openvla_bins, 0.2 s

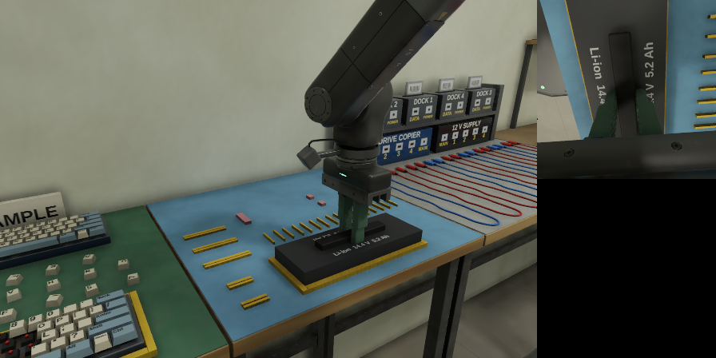R 140 89 615, 2 94 34, -49 -29 82, 20. Base. Camera 337, -2 -94 -34

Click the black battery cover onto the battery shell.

128 128 128 128 128 128 75 128 128 128
